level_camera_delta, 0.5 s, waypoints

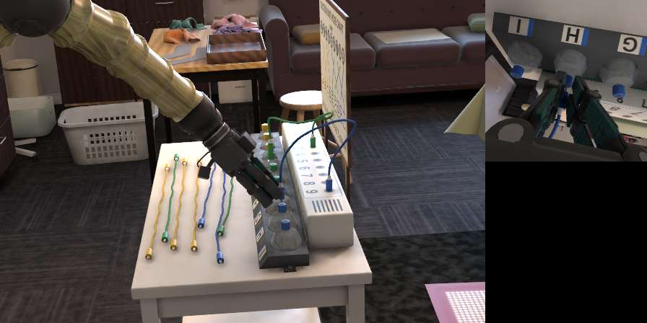R 21 612 1534, 63 77 -9, 14 0 99, 13. Base. Camera 1515, -2 33 94, 100 6 0

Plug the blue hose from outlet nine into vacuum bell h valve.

R500523500500500500494 B500500500
